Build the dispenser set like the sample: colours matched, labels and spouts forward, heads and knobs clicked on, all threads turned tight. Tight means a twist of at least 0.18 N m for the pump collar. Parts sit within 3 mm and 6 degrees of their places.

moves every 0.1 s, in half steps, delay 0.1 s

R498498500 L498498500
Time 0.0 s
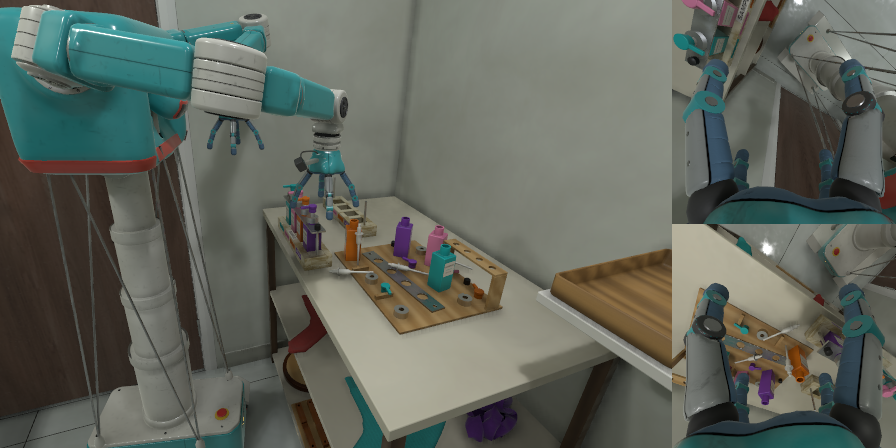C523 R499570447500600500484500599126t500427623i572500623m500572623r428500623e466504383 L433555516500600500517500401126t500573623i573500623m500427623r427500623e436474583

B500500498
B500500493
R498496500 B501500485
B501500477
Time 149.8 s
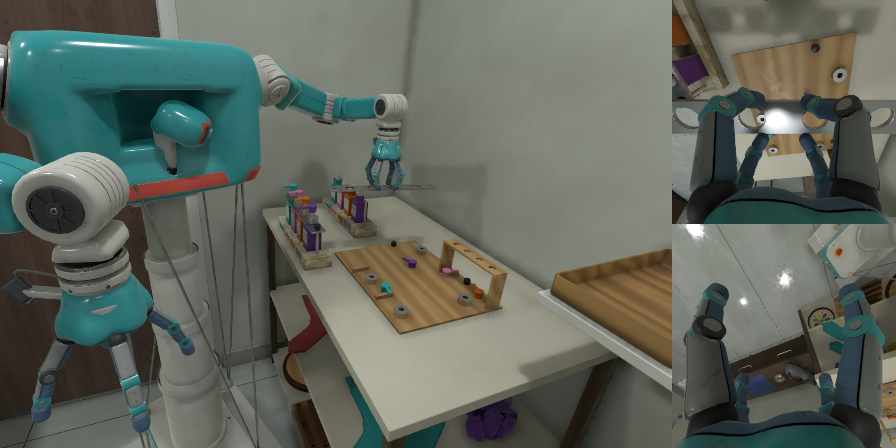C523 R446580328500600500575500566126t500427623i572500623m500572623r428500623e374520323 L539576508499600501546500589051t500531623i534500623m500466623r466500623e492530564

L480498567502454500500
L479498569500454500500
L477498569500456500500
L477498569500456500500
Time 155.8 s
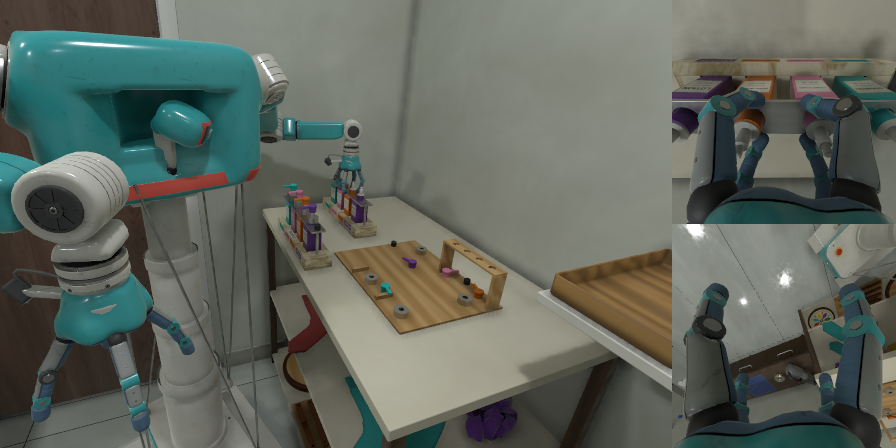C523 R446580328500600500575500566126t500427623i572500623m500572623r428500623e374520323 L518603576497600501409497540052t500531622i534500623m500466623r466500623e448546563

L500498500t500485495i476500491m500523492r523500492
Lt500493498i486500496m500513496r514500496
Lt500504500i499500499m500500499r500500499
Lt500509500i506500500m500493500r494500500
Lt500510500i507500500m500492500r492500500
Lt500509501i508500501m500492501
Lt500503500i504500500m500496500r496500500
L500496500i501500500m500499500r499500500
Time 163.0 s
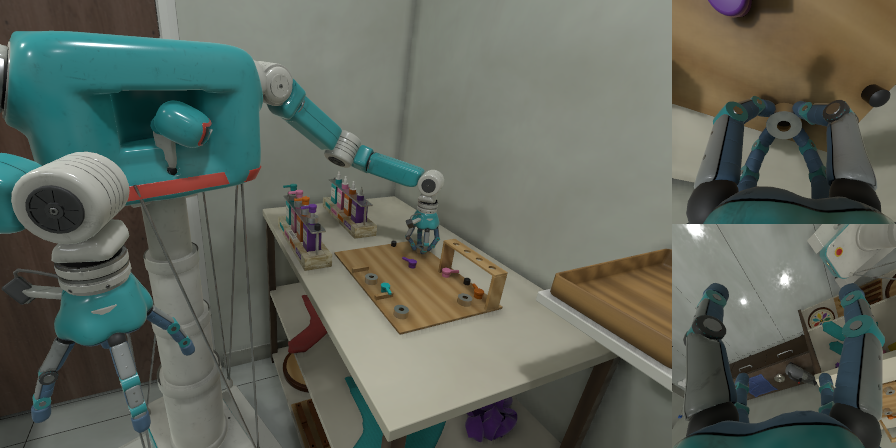C523 R446580328500600500575500566126t500427623i572500623m500572623r428500623e374520323 L575626510498600502400498498028t500521622i521500623m500479623r479500622e510555534

L478418531500454500500
L470404543498438500500
L462402550498428500500
L462400552498422502500
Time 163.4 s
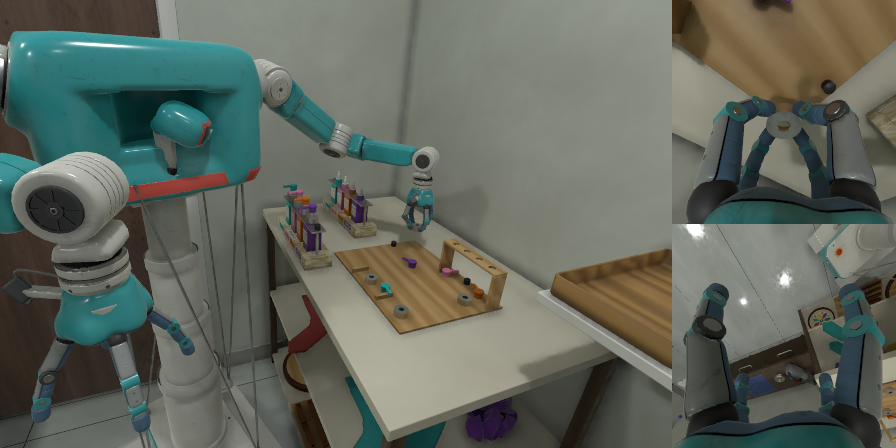C523 R446580328500600500575500566126t500427623i572500623m500572623r428500623e374520323 L569607518499600501410499456028t500521622i521500623m500479623r479500622e503550546

L462396554498418502500
L459400556500416500500e464456554
L455408559500416502500e462426566
L449430566498418502500e450436560
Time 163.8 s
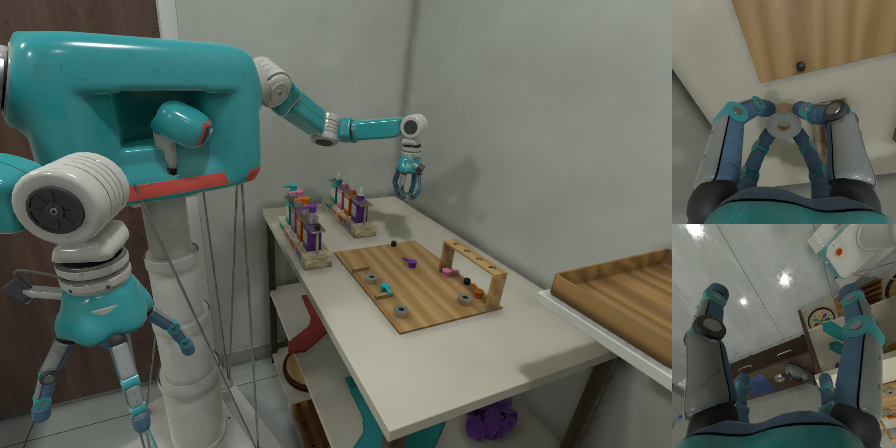C523 R446580328500600500575500566126t500427623i572500623m500572623r428500623e374520323 L560586530499600500454500411028t500521622i521500623m500479623r479500622e494540558

L443456577500418500500e434486539
L437480588500418502500e423520523
L432494595500418502500
L429498599500418500500
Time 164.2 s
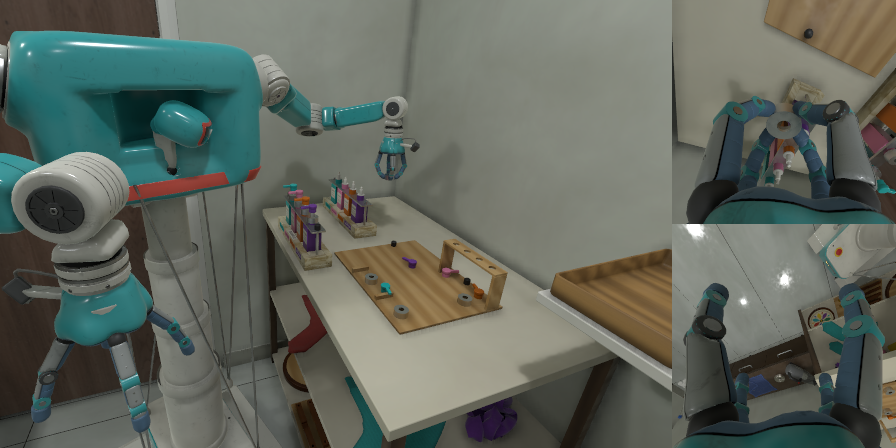C523 R446580328500600500575500566126t500427623i572500623m500572623r428500623e374520323 L546580548499600500514500401028t500521622i521500623m500479623r479500622e478541565

L427500600500416500500
L427500600500416502500
L429500599500416502500
L429500599502418502500
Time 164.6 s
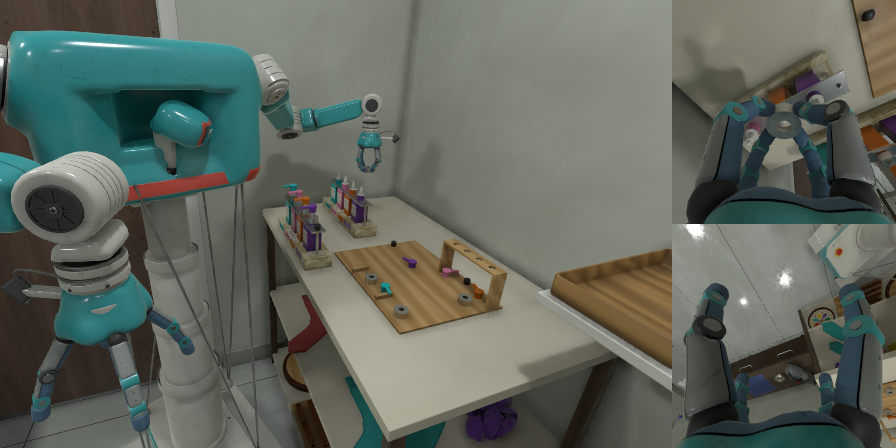C523 R446580328500600500575500566126t500427623i572500623m500572623r428500623e374520323 L530580570499600500571500430028t500521622i521500623m500479623r479500622e461544566

L429502599502420502500
L432504595500420502500e454498498
L435506590500424502500
L445516577500436500500
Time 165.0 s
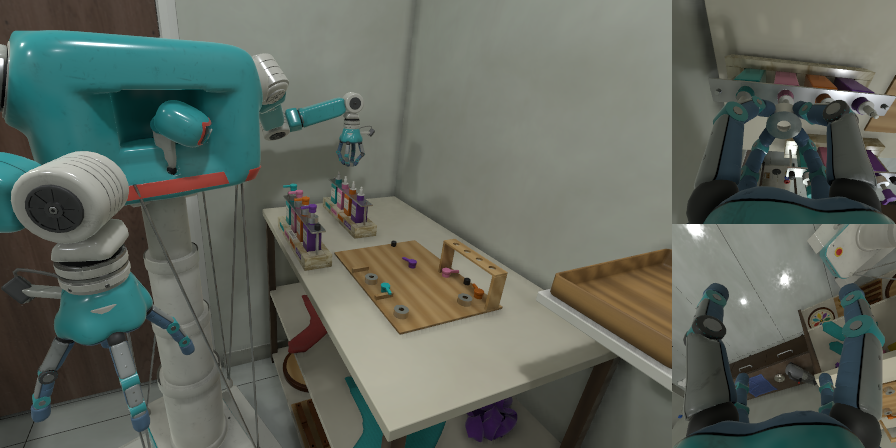C523 R446580328500600500575500566126t500427623i572500623m500572623r428500623e373520323 L515581591498600500599502483028t500521622i521500623m500479623r479500622e451544565

L459528560500452500500
L478528533502474502500
L492522511502490500500
L500512502
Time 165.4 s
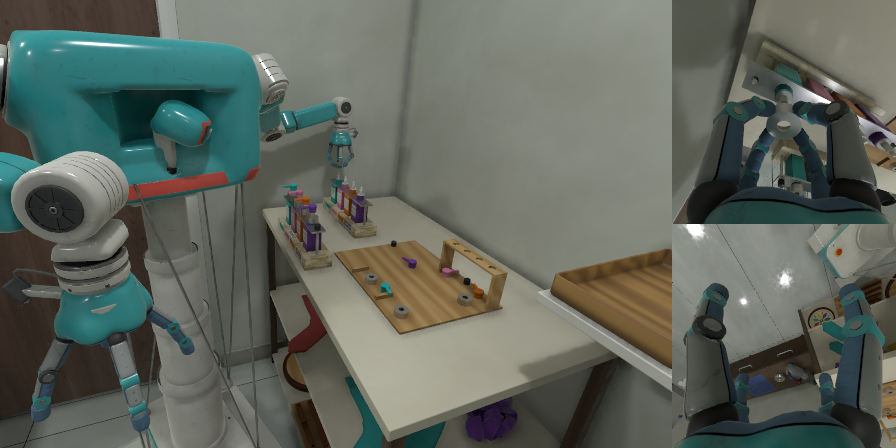C523 R446580328500600500575500566126t500427623i572500623m500572623r428500623e373520323 L509587599498600500600502507028t500521622i521500623m500479623r479500622e448546564

L500504500
hold
hold
L500506498500500502500
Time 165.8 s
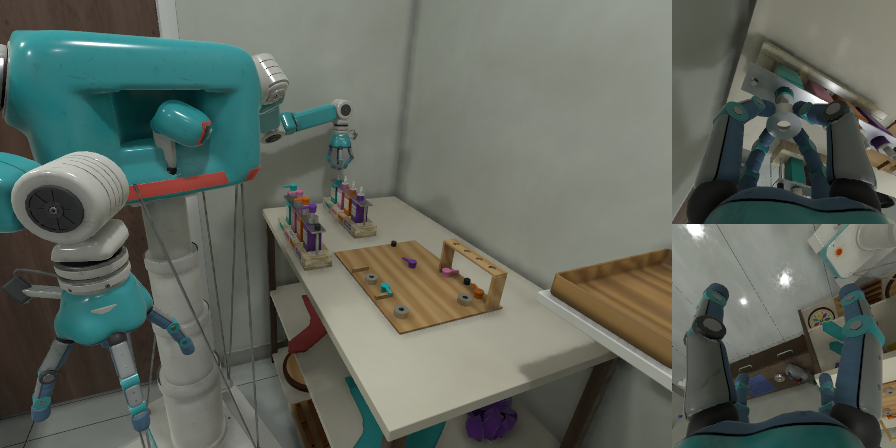C523 R446580328500600500575500566126t500427623i572500623m500572623r428500623e373520323 L509588599498600500600502507028t500521622i521500623m500479623r479500622e448546564

L498518498
L500526498
L500530500
L498526500
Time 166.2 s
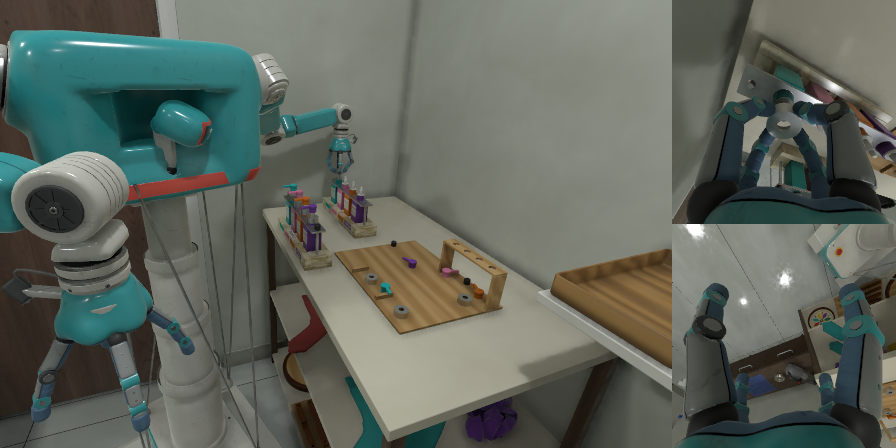C523 R446580328500600500575500566126t500427623i572500623m500572623r428500623e373520323 L509593599497600500600503507028t500521622i521500623m500479623r479500622e449548562

L498520500
L500514500
L500512502
L500510502
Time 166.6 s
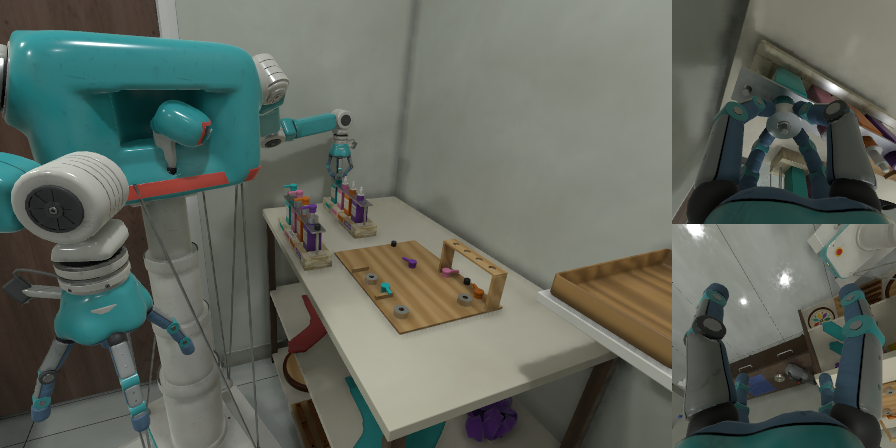C523 R446580328500600500575500566126t500427623i572500623m500572623r428500623e373520323 L509597599497600500600503507028t500521622i521500623m500479623r479500622e449550561

L500508502
L500506500
hold
hold
